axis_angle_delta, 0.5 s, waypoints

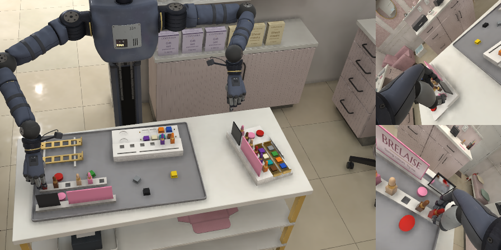R 617 -411 51, -1 1 -100, 100 -4 -1, 13, tips 15 32 124, 24 60 125, 7 61 125, -10 40 63, -21 40 57. L 460 389 197, 0 0 -100, -100 10 0, 21, tips 15 -22 124, 15 -72 125, 6 -43 74, -10 -40 66, -21 -39 60. Base. Camera 1764 -155 1468, -68 19 -71, 22 97 5

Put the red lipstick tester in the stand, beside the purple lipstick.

right position: -0.8 1.2 7.0; gripper: 0.1; thumb: 0.2 1.2 -0.4; index: -0.1 -0.8 -0.3; middle: -0.1 -0.7 -0.3; ring: 0.0 0.0 -0.4; little: 0.0 0.0 -0.3
left position: 0.0 0.0 0.1; gripper: 2.0; thumb: 0.0 0.0 0.0; index: 0.0 0.1 0.0; middle: 0.0 0.0 0.0; ring: 0.0 0.0 -0.1; little: 0.0 0.0 0.0
base: 0.0 0.0 0.0
